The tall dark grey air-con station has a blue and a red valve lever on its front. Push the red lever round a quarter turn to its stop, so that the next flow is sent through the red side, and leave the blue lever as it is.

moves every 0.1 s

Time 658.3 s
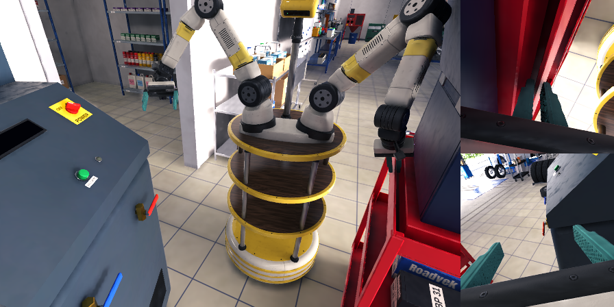C529 R429583491511534407401502489110e478493551 L654624444547585524418531548012e651497475

hold
Le489496495
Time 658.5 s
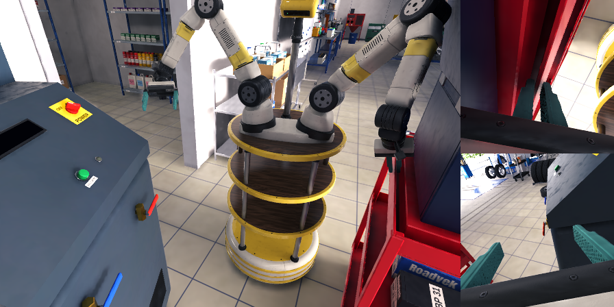C529 R429583491511534407401502488110e478493551 L654624444546585525418531548012e651497475

R501500501 Le479492493
L500500499e477491493
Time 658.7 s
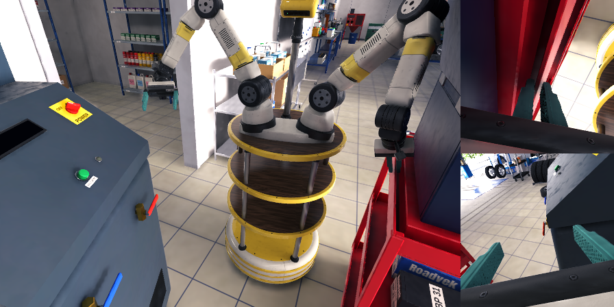C529 R429584491511534407401502489110e478493551 L654624444546585525418531548012e647495474

Le477492493
Le478493493
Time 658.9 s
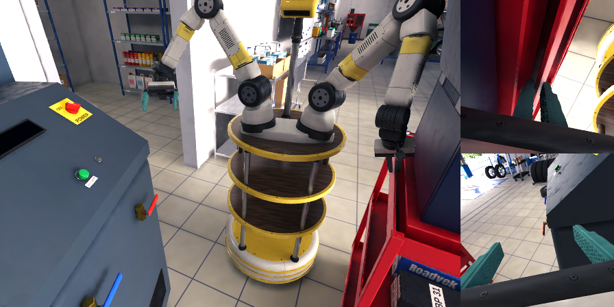C529 R429584491511534407401502489110e478493551 L654624444546585525418530548012e642493473

Le479494494
Le480495494
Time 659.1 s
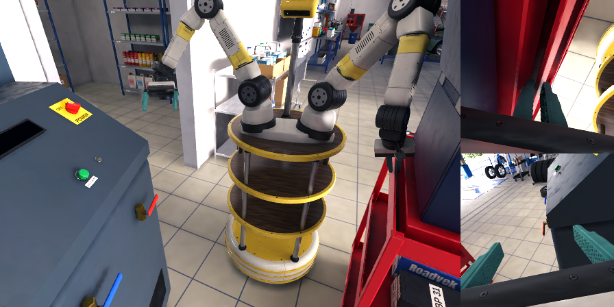C529 R429584491511534407401502489110e478493551 L654624444546585525418530548012e638491472

Le480496494
Le481496494
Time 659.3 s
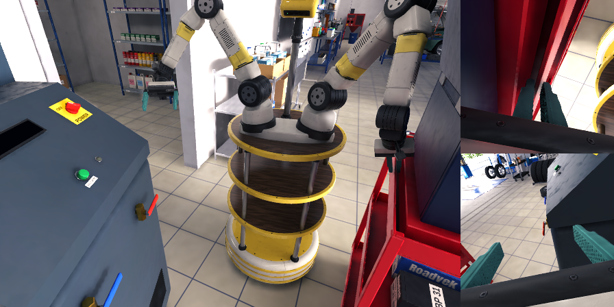C529 R429584491511534407401502489110e478493551 L654624444546585525418530548012e634490472

Le481497494
Le481497494
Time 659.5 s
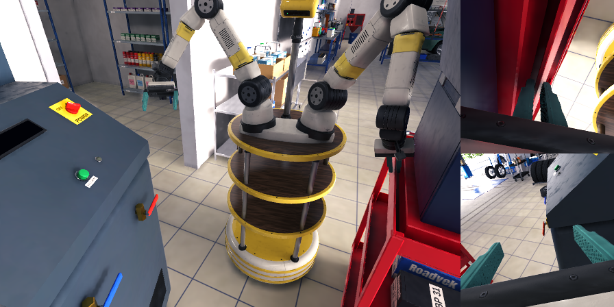C529 R429584491511534407401502489110e478493551 L654624444546585525418530548012e631489471

Le482498494
Le482498494
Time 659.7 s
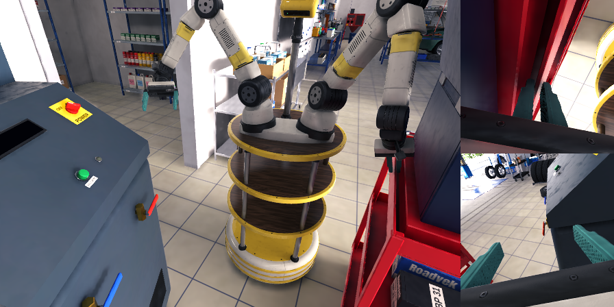C529 R429584491511534407401502489110e478493551 L654624444546585525418530548012e627489470

Le481499494
Le484499495
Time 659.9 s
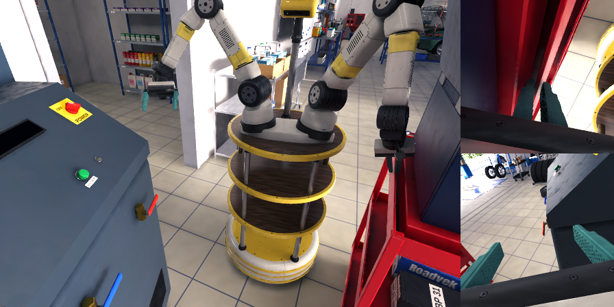C529 R429584491511534407401502489110e478493551 L654624444546585525418530548012e624488470

hold
hold
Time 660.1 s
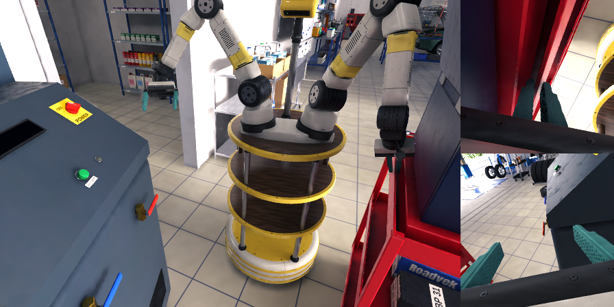C529 R429584491511534407401502489110e478493551 L654624444546585525418530548012e622488469

hold
L499500499
L498500500499499498500
L497500500
L495500501499498498500
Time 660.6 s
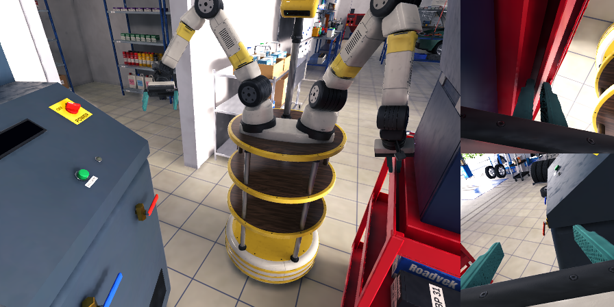C529 R429584491511534407401502489110e478493551 L654624444546585525418530548012e622488469

L494500502
L492500502499497498500
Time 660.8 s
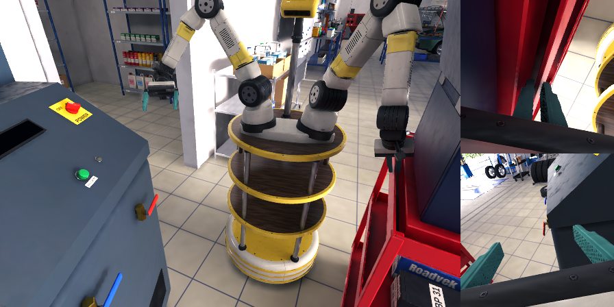C529 R429583491511534407401502489110e478493551 L654624445546585525418530548012e622488469

L491500503
R500500501 L490500503499496498500
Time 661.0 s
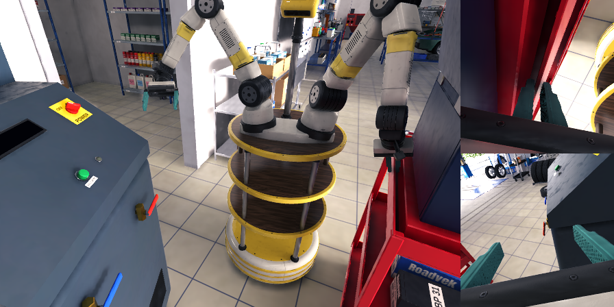C529 R429583491511534407401502489110e478493551 L653624445546585525417530547012e622488469

L489500503
L489500502499496498500
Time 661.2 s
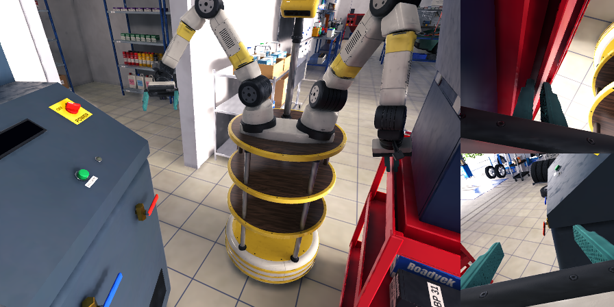C529 R430583491511534407401502489110e478493551 L652624446545585526416531546012e622488469

L490500501
L490500501499497498500
